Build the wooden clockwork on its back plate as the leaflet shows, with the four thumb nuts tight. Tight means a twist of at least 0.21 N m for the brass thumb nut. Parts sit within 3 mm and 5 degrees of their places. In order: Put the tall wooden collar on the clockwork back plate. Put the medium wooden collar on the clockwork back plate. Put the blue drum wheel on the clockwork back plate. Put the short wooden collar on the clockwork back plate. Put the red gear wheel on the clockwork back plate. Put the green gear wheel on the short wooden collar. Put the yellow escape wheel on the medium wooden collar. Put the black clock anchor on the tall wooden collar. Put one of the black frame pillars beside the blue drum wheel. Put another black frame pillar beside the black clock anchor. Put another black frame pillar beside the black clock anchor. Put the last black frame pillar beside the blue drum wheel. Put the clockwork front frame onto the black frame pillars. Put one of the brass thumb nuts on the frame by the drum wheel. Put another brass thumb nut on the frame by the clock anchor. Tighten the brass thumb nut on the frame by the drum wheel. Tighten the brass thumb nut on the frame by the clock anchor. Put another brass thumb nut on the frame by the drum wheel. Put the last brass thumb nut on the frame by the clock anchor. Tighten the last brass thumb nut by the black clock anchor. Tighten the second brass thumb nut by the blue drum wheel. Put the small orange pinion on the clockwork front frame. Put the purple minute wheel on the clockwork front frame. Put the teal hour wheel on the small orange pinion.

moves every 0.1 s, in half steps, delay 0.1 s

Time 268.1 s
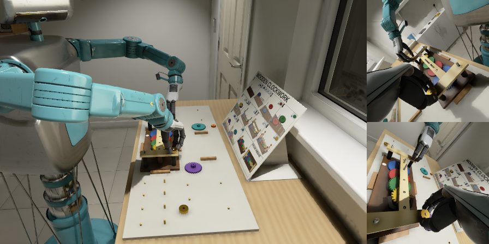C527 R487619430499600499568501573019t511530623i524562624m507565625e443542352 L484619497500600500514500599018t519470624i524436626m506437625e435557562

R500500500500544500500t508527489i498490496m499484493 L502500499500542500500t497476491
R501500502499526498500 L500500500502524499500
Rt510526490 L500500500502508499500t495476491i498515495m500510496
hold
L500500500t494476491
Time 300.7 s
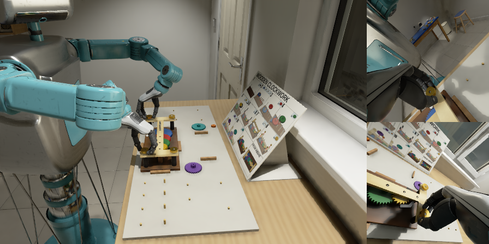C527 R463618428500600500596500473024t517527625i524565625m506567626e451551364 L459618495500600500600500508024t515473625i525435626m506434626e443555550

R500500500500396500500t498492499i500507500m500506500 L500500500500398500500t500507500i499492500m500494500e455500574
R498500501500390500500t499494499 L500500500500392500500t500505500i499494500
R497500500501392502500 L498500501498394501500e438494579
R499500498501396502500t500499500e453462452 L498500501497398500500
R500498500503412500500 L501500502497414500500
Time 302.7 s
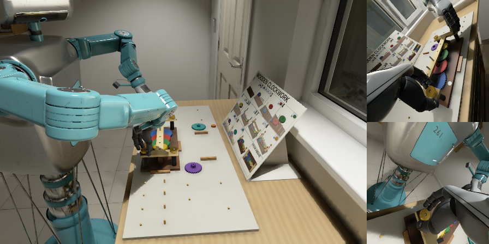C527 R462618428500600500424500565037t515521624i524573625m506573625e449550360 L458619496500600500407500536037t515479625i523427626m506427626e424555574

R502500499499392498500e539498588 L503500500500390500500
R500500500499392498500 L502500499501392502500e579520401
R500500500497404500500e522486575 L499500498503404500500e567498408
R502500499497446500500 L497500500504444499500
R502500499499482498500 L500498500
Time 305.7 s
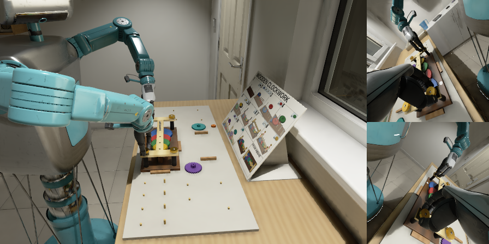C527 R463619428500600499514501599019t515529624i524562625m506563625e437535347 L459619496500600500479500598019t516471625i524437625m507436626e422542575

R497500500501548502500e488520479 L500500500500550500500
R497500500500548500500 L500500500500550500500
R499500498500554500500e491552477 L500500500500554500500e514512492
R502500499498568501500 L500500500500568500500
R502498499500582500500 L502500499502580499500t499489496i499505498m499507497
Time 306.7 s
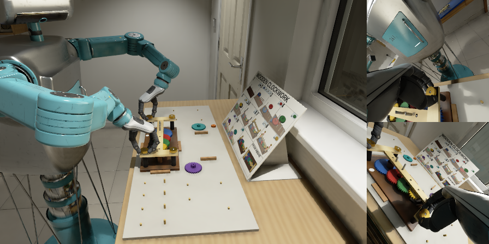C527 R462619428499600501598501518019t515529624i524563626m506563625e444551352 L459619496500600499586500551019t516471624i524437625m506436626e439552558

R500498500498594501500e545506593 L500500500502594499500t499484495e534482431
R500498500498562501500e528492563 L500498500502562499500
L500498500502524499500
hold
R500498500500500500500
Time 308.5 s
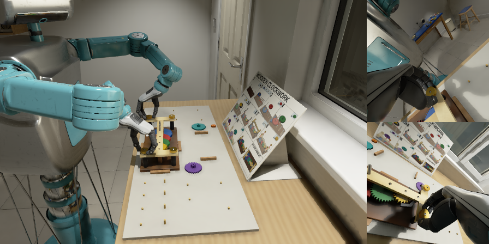C527 R463618428499600501597501477023t516526624i524564626m505565625e452552366 L459618495500600500599500512023t515473625i525435625m506434626e444551547

R499500498500394500500t499496500i500506500m500505500e437474402 L500500500500394500500t501505500i500495500m500495500e453496578
R499500498502392499500t500493500i500508500m500507500 L500500500497392500500t500507500i500493500m500493500
R497500500501396502500t500496500m501506500e442472433 L500500500497396500500t500505500m500495499e442490574
R497500500501402502500 L498500501498404501500i499497500
R500498500503420500500e482456488 L498498501498422501500
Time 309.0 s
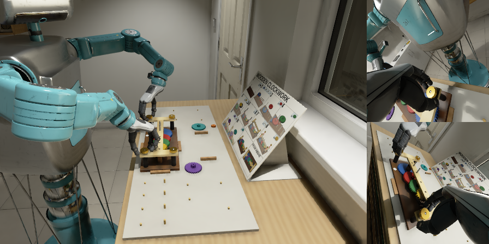C527 R462618428499600499574502567037t515520624i524572626m506572626e438545345 L459619495501600500547499588037t515479625i524428625m506427625e432549566

R501498502503442500500 L500498500499442498500
R500500500501454502500e508442529 L500500500499454498500
R502500499501458502500 L501502502500458500500
R504498499500460500500e508468521 L501500502500458500500e484472509
R504500499499456498500 L500498500500454500500e488458504
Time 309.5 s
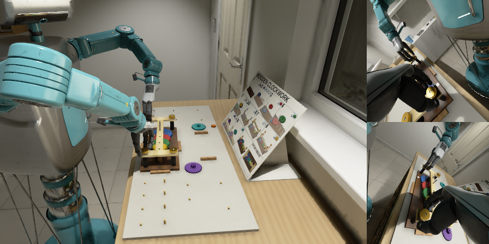C527 R463618428499600500529501596038t515520624i524573626m506573626e437530349 L459619496501600500494500600037t515479625i524427625m506427625e423544575

R499502498500450500500e503566476 L499500498500450500500
R497500500500446500500e504580478 L497502500500448500500e492468503
R499500498500444500500e505544489 L497500500498448501500e485500510
R500500500500440500500e518544512 L497500500498442501500e481538518
R500500503500432500500 L501500502500430500500
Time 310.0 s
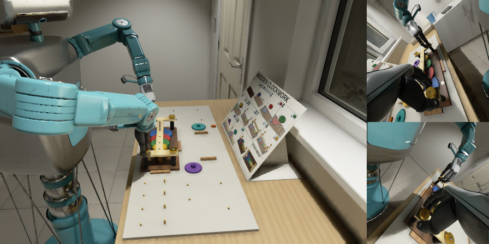C527 R462618428500600499478501598038t515520624i524573626m506573626e439545347 L458619495500600500447500585037t515479625i524427625m506427625e420541577

R500502500500426500500 L504498502500424500500
R500502500500414500500e542516559 L503500500499414498500
R501500502500402500500 L503500500499400498500
R501500502500394500500e547506582 L503498498499392498500
R502502499499392498500 L502500499500392500500e582526422
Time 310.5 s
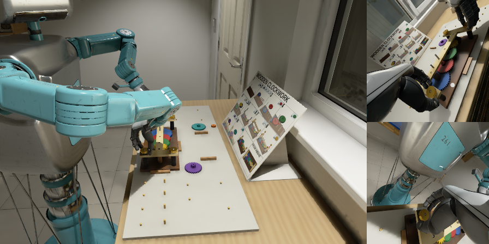C527 R462618428500600500418500558038t515520624i524573626m506573626e448550358 L458618496500600500404500526037t515479625i524427625m506427625e423550575

R502500499499392498500 L502500499502392499500
R500500500499392498500e527488582 L499500498502392499500e574516400
R500500500499422498500 L497500500503422500500e550498425
L500500500503466500500
R502500499499494498500
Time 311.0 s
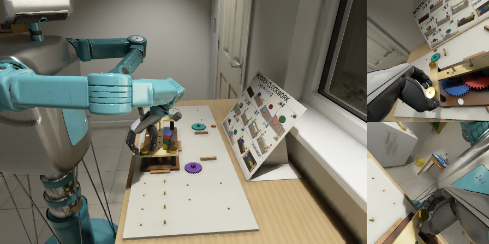C527 R462618428500600501403500477038t515520624i524573626m506573626e456549378 L459618496501600500417500444037t515479625i524427625m506427625e442555552

hold
Rt500502500i500498500m500498500 L500500500t500498500i500501500m500501500
R500502500t500506500i500494500m500494500 Lt500494500i500505500m500505500
R500504500 Le503486498
R500504500t500505500i500494500m500494500 Lt500495500i500505500m500505500
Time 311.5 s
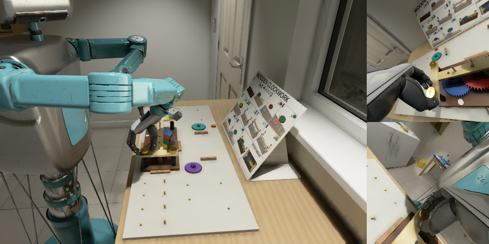C527 R462618428500600500403500476029t515525624i524568626m506568626e456549379 L459618496501600500417500444029t516475625i524431625m506431625e442554552

Rt500504500i500494500m500494500 L500502500500502500500t500495500i500505500m500505500e502480496
R500500500500504500500t500504500i500494500m500494500 L500500500500504500500t499495500i500505500m500505500
R500500500500506500500t500504500i500499500m500500499 L498500501500506500500t499500500i500505500m500505500
R502500499500516500500t500504499i499497499m500497498 L500500500500516500500i500505500m500500501
R502500499500530500500t501510497i499495498m500494497 L500500500501530502500t500494498i500502499m500502499
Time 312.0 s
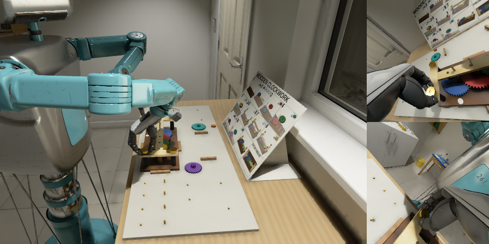C527 R463619428500600500402500482022t515528625i524564626m507565626e456549377 L459618496501600500413501450022t515474625i524437626m506436626e442551553

R500500500500554500500t502515495i498491497m499491497e489500461 L500502500501554502500t501486497i499503499m500504498
R500500500500580500500 L498502501500580500500t501483495i499505498m500506497
R500500500500594500500t503515496m500491497e474496430 L500500503500594500500t501483495i499506498m500507497
R501500502500598500500 L501500502500598500500t500484495
R500500500500598500500m500492497e462490426 L501500502500598500500i499507498
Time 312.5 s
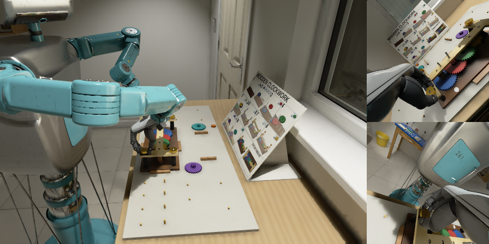C527 R462619428500600499410500544020t515529624i524563625m506564625e452549366 L458619496500600501401500510019t517470624i524437625m507436625e433548565

R502500499501598502500 L501500502500598500500
R502498499503590500500 L501500502498590501500
R502498499502576499500e463480452 L500500500498578501500e482450503
R502500499500568500500 L500500500498570501500
R502498499500558500500 L500500500498558501500
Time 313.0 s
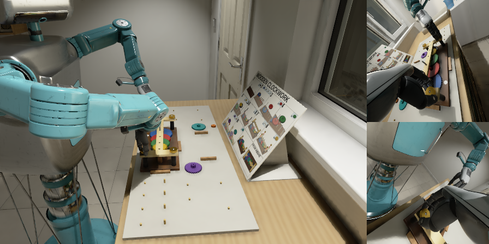C527 R462619428499600499476500597019t515529624i524563625m506564625e440545348 L458619496500600501445499584019t516470624i524437625m507435625e421535574

R500498500502548499500 L503498500499546498500e514466475
R500500500502542499500 L504498499500540497500e502512503
R500500500500540500500e492462499 L503500500500540500500e501522509
R502500499500542500500e496474505 L502500499500542500500e498562518
R499500498500544500500 L502500499500546500500e498580521
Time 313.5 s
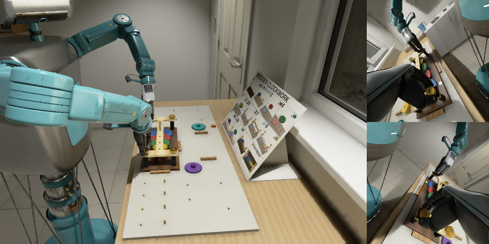C527 R462619428500600500513500599019t515529624i524564625m506564625e437539345 L458619496501600500478500598019t516471624i524437625m507436625e423533572

R497500500501548502500e491504487 L501498502500548500500
R500500500500550503500e489536478 L500498500500552500500e517534490
R500500497498554501500 L500498497500554500500
R500500497500566500500 L499500498500566500500
R502500499500580500500 L499498498502580499500
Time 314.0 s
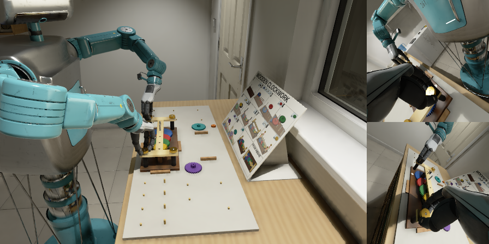C527 R462619428499600500556501583019t515529624i524564625m506564625e435542342 L459619496501600499525500597019t516471624i524437625m507436625e426547573

R502500499500590500500 L500498497503590500500e554510442
R502500499500596500500 L502498499503596500500
R502500499500598500500e558526571 L502498499500598500500e552504428
R502500499500598500500 L499498498500598500500t498485496
R502498499499598498500e555526594 L499498498502598499500e542498428
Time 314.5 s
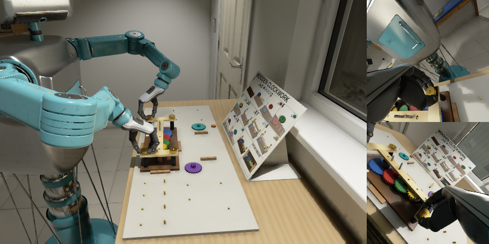C527 R462619428499600501599501512019t516529624i524563625m506563625e444552351 L459619496501600499589500545019t517471624i524437625m507436625e439550558

R499498498499596498500e547508597 L500498497502598499500e536486430
R499498498498566501500e530492569 L502498499503568500500
R500498500498528501500
hold
hold
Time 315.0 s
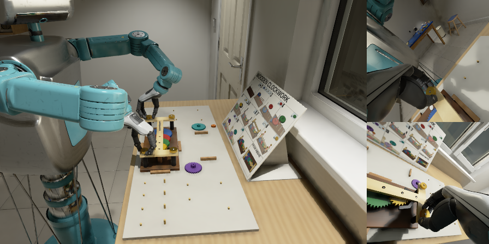C527 R462619428500600501590500456020t515529624i524563625m506563625e454554370 L459619496500600499599500489019t516470624i524437625m507436625e446549544

R499500498500496500500t500513496i499493498m500494498 L499498498502498499500t499488497i499506498m499507498
R499500498500490500500t500505498i500497499m500498499 L499498498502492499500t500495499i500503499m500503499
R500498500500478500500t500499500i500501500m500501500 L500498500502478499500t500501500i500499500m500499500
R500498500500462500500t500499500m500501500 L500498500500462500500t500501500e487496527
R500498500500434500500t500499500i500502500m500502500 L500498500500434500500t500502500i499498500m500499500
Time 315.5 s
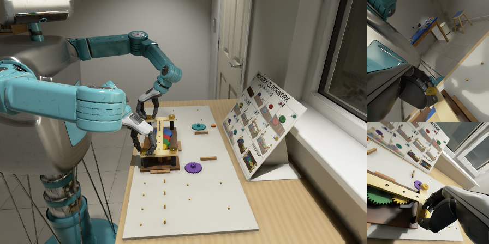C527 R463619428500600501596500471023t516527624i524565625m506565625e452553366 L459619496500600499600500505022t516472625i524435626m507434626e445549547

R500498500500406500500t500498500i500502500m500502500e453470413 L500500500500406500500t500502500i500498500m500498500
R499500498500394500500t500496500i500505500m500505500 L500500500500394500500t500504500i500495500m500496500
R499500498500392500500t499493500i500507500m500507500 L500500503500392500500t500506500i500493500m500494500e446492578
R499500498501396502500 L498500501500398500500
R500500500501402502500t500497500e460460462 L498500501497404500500i500497500e442482564
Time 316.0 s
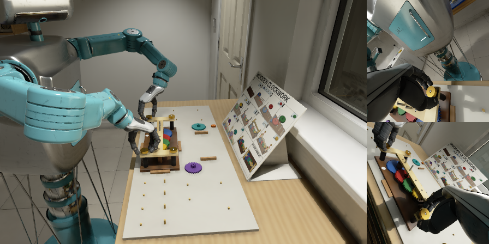C527 R462619428499600499585501552034t515522624i524571625m506571625e440547348 L459619496501600501562499578033t516477625i524429626m507429626e436548562

R500500500503420500500 L498500501497420500500t499502500
R501498502503442500500t500501500e496452508 L500498500498442501500e475490520
R500500500503454500500e508440529 L500500500500454500500
R502500499500456500500e512440533 L501500502500456500500
R504498499500458500500e508472519 L500500503499458498500
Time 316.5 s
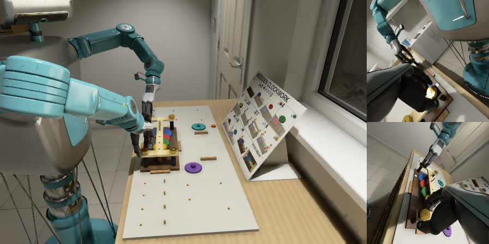C527 R462619428499600500539500592037t515521624i524572625m506573625e436535346 L459619496501600500505500600037t515479625i524427626m507427626e425544573

R504500499500456500500e505522497 L498500501500456500500
R500502500500452500500e503558480 L499500498500454500500
R497500500500450500500e503570483 L499500498500452500500e495466493
R499500498500450500500e507562493 L497500500500452500500e492490506
R500500500500448500500 L497500500498448501500e487530519
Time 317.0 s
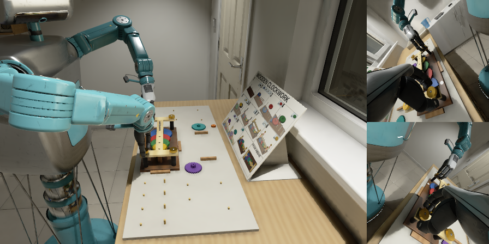C527 R462619428499600500492500600037t515521624i524572625m506573625e438544345 L458619496501600501459500591037t515479625i524427626m507427626e421536574

R501500502500440500500 L500500500500440500500
R501500502500434500500 L504500502500434500500
R500500500500428500500 L504498502499428498500
R500500500500414500500e540512560 L503500500499412498500e532534479
R500502500499400498500 L502500499499398498500
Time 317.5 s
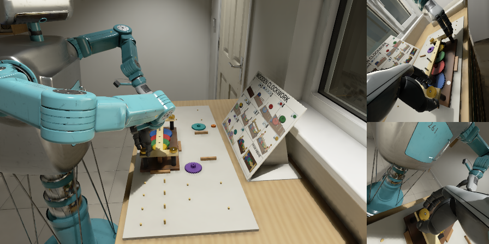C527 R462618428499600500432500574037t515521624i524572625m506573625e446550355 L458619496500600501412500547037t515479625i524427626m507427626e422547576

R500502500499394498500e545502586 L502498499499392498500
R500500500500392500500 L502500499500390500500
R500500500499390498500e531496584 L499500498501390502500e579524404
R502502499499402498500e524486574 L499502498501402502500e564504407
R502500499499442498500 L499500498503442500500
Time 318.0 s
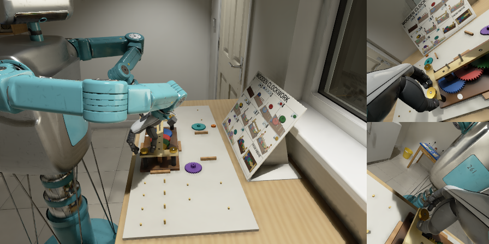C527 R462619428500600501400500493037t515521624i524573625m506573625e455551373 L459618496500600499408500460037t515479625i524427626m507427626e438553559

R502500499499480498500 L497500500503480500500
R500500500
hold
hold
hold
L500500500
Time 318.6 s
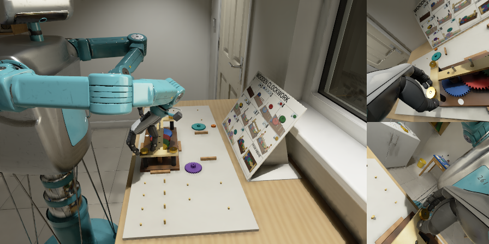C527 R463618428500600500403500476037t515521624i524573625m506573625e456549379 L458618496500600500417500445037t515479625i524427626m507427626e442553552

R500502500
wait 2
Ri499499500m500499500 Lt500498500i500502500m499501500
Rt500505500i499495500m500495500 Lt500494500i500506500m499506500
Ri500495500 L503502500
R500498500i500495500m500495500 Lt500495500i500506500m500506500
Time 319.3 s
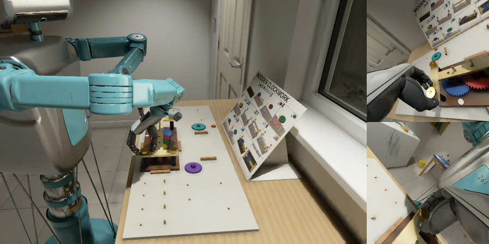C527 R463619428500600500403500476030t515524624i524569625m506569625e456549379 L459618496500600500417500445029t515475625i524432626m506432626e442553552

R500498500500502500500t500504500i500495500m500495500 Lt500500499i500506500m500506500
R500500500500504500500t500504500i500495500m500495500 L500500500500504500500t500500499i500506500m500506500
R500500500500508500500t500504500i500495500m500495500 L500500500500508500500i500506500m500506500
R500500500500520500500t500500499i500499500m500499500 L498500501500520500500i500506499m500501499e492486513
R500500500500536500500t501506499i499497499m500497499 L498500501500536500500t500497500i499502499m500502499
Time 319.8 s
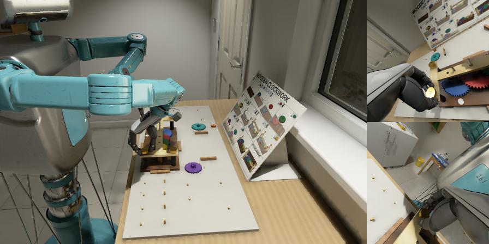C527 R462618428500600500401500484022t515527624i524564626m506564626e456549377 L459619496500600500413500451022t515476624i525439626m506438626e441552553

R500502500500562500500t501512497i499494498m500495497e488498459 L499500498500562500500t501491499i498504498m500504498
R500500500500584500500t502516496i499492498m500492497 L499500498500586500500t501486497i498507497m500507497
R500500500500596500500t502512497i499494498m500494497 L499500498500596500500t501485496i499509497m500507497e433476582
R500500500500598500500t502510497i499495498m500495498 L500500500500598500500
R500500500503598500500e460490423 L498500501500598500500e432472559
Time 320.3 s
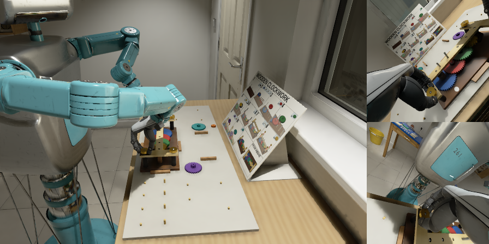C527 R462619428500600499418501557020t515528624i524563625m506564625e449549361 L459619496500600501403500525019t515473624i524438625m506439625e428546571

R500500500503594500500 L498500501498596501500t501487497
R500498500501586502500t502512497i499494499m500494498 L498500501498586501500
R500498500500576500500t502514496i499493498e465482454 L498500501498576501500
R500498500500566500500m499493497 L497500500500566503500e514422468
R500498500503552500500 L501500502501552502500
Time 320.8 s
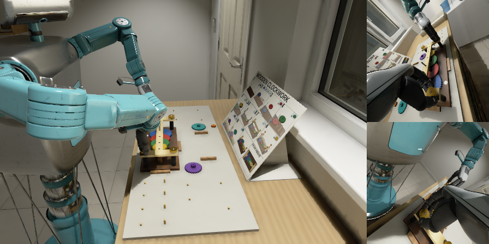C527 R463619428500600499480501598020t515529624i524563625m506564625e439545347 L458619495500600500448500586019t515473624i525438625m506439625e422533573

R500498500503542500500t502513497 L502500503502540499500e514466475
R500500500500538500500t502509498i499496499m500495498 L504500502500536497500
R500500500497536500500t502510498i499494499e496464501 L501500502500536500500e494556526
R500500500498536501500t502509498i499495499 L501498502500538500500e496566525
R499500498500542500500e493478500 L501500502500544500500e499568516
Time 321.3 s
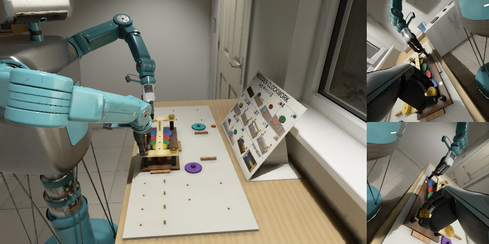C527 R463619428500600500513500599020t515529624i524564626m506564625e437539345 L459619495501600500478500597019t516473624i525438625m506439625e423534572

R497500500500548500500e490510485 L501500502500548500500e504564509
R497500500501550502500t501511497i499494498m500494498e487542475 L498498501500552500500e505536504
R499500498501556502500t502512497i498493498m500493498 L500498500500556500500
R500500497498568501500t502514496m500492497 L500500500503568500500
R502500499497580500500i498492497 L501500502502578499500
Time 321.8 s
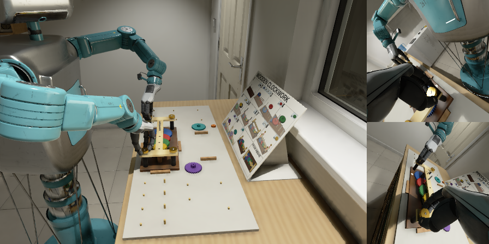C527 R462619428499600500556500583020t515529624i524564626m506564626e434543342 L459619495500600500526500597019t516473624i525438625m506439625e426547572

R503500498499590498500 L501500502500588500500
R503500498502596499500e546530551 L501498502500594500500e555508433
R502500499502600499500 L501498502502598499500
R502498499500600500500 L501500502502598499500
R502500499498598501500e555526594 L500500500502598499500e540496429
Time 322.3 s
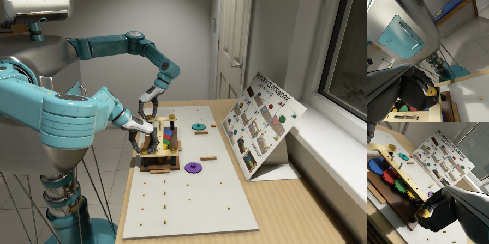C527 R462619428499600501600501502020t516529624i523564625m507563625e447554356 L459619496500600499593500536019t515473624i525438625m506439625e441551554

R502500499498596501500e547506597 L500498500502594499500e534482431
R502498499499566498500e530490569 L502498499502564499500
R500498497499526498500 L503498500502526499500t500487496m500505498
Rt501512497i499494499m499494498
Rt500510498i500495499m500495498
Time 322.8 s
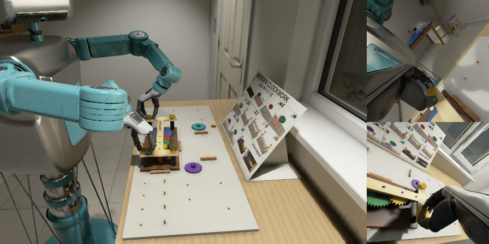C527 R462619428500600501590500456020t516528624i523564625m506563625e453554370 L458619496500600500599500489019t515473624i525438625m506439625e446549544

Rt500509498m500496498 L502500499500498500500t500489497i498508497
R500500500500496500500t500504499i500498499m500498499 L500500500500496500500t500496499i499503499m500502499
R500500500500492500500t500500499i499500500m500501500 L500500500500490500500t500501500i500499500m500499500
R500498500500482500500t500499500i499501500m500501500 L503498500500480500500t500501500
R500498500500468500500t500499500i499502500m500502500 L501498502499466498500t500502500i500498500m500499500e491496521
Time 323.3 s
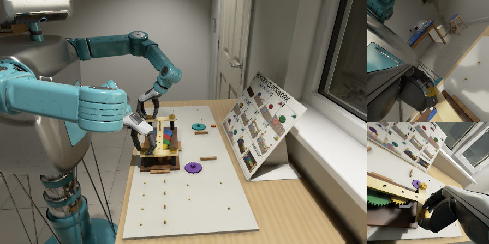C527 R462619428500600501593500462023t516526624i524565625m506564625e453554368 L459619496500600500600500496022t515474624i525436626m507437626e445550545

R500498500500438500500t500499500i500503500m500503500 L500498500499438498500t500502500i500498500m500499500
R500500500500410500500t500496500i500505500m500505500 L500498500500410500500t501505500i500495500m500496499e468498562
R500500500500396500500t499495500i500506500m500507500e442472402 L500500500500396500500t501506500i500492500m500490499
R497500500500390500500i500505500 L500500500500392500500t500504500m500490499
R497498500500390500500e438470427 L498500501498392501500t500501500m500495500e440492578
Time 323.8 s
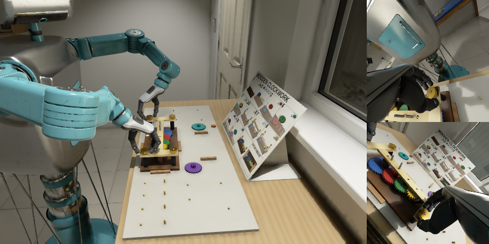C527 R462619428499600499595501530034t516522624i523571625m506571625e445549353 L459618496501600501579499561035t515479624i525430626m507429625e439549557

R497500500503394500500e456454460 L498500501497394500500i499499500
R501498502503414500500 L500500500497414500500
R503496500503438500500 L500500500497438500500
R501500502503452500500e506448523 L500500500498452501500
R502500499501456502500e510450527 L500500500500456500500
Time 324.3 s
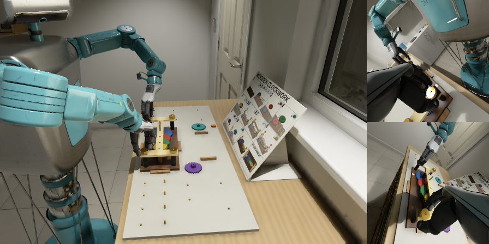C527 R462619428499600500546500589037t515521624i523573625m506573625e435538344 L459618496501600500513500599037t515479624i524427626m507427625e426545572

R503498498500458500500e507478517 L498500501500456500500
R503500500499454498500e504526495 L500500500500454500500e487464502
R501502502500450500500 L500500500500452500500
R499500498501450502500e505566487 L499500498500450500500e493466500
R497500500500450500500 L497500500500450500500e490500507
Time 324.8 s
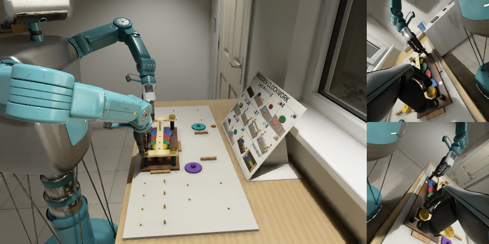C527 R463618428499600500504500600037t515521624i523573625m506573625e437538346 L459619496501600501470499595037t515479624i524427626m507427625e422537574

R500500500500444500500e517542513 L497500500500446500500
R501500502502438499500 L500500500500438500500
R500500500502434499500 L503500500499432498500
R500500500500426500500 L503500500499424498500
R500500500499410498500e546510568 L503498500499410498500
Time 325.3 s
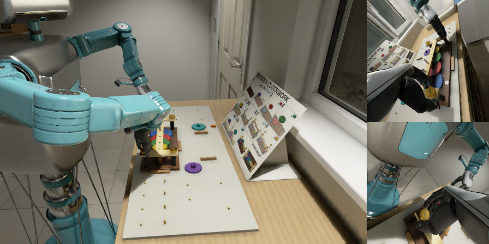C527 R462618428500600500444499583037t515521624i523573625m506573625e444550352 L458619496500600501419499558037t515479624i524427626m507427625e421546577

R500502500499398498500 L503498500499398498500
R500502500499392498500e545504586 L502500499499392498500e579524428
R500500500499392498500 L502500499500390500500
R502500499499392498500e530490587 L502500499500390500500e576522404
R500500500497408500500 L499500498503408500500e559506411
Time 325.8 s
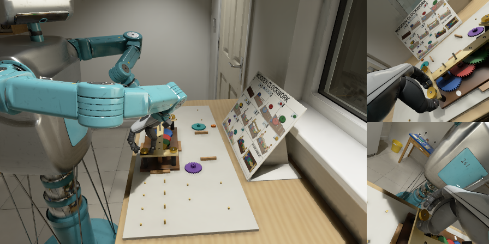C527 R462618428500600501400500498037t515521624i523573625m506573625e455551373 L459618496500600499407500464037t515479624i524427626m507427625e438553558

R500500500497450500500 L497500500503450500500
R502500499499484498500
R502500499499498498500
hold
Rt500505500i500496500m500496500 Lt500497501i500505500m500504501
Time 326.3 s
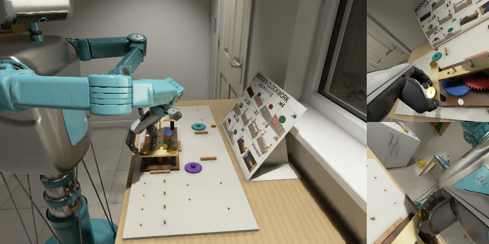C527 R462618428500600500403500476037t515521624i523573625m506573625e456550378 L459618496500600500417500444037t515479624i524427626m507427625e442553552

R500502500i500495500m500495500 L500502500t500496501i500506500
Rt500505500i500495500m500495500 Lt500496500i500506500m500505500
R500502500t500504500i500495500m500495500 L500502500t500495500i500506500m500506500
R501502502500502500500t500504500i500495500m500495500 L500502500500502500500t500495500i500506500m500506500
R500502500500506500500t500499500i500495500m500495500 L499502498500504500500t500496500i500506500m500506500e500494500
